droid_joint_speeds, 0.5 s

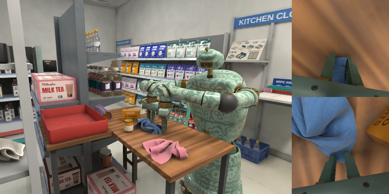R joints 114 30 -85 97 -128 118 13, 575 -118 13, 0 0 -100, 27 -96 0, 20. L joints 115 15 -85 81 131 -118 55, 606 44 18, 0 1 -100, 78 63 1, 23. Torso joints 107. Base. Camera 1198 715 374, -56 -80 -20, -82 57 2

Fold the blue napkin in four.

[0.00, 0.00, 0.00, 0.00, 0.00, 0.00, 0.00, 0.88, 0.00, 0.00, -0.01, 0.02, 0.00, 0.01, 0.02, 0.88, 0.000, 0.000, 0.000, 0.000]
